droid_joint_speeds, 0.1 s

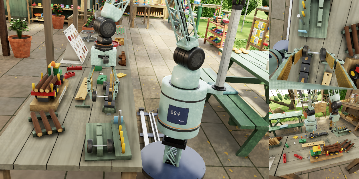R joints 40 23 129 2 28 -66, 462 -361 131, 2 0 -100, 41 -91 1, 99. Torso joints 34. Base. Camera 1509 122 667, -88 -26 -40, -32 95 7

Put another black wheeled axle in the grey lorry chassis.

[0.33, -0.12, 0.25, -0.01, -0.13, -0.32, 0.49, 0.000, 0.000, 0.000, 0.00]
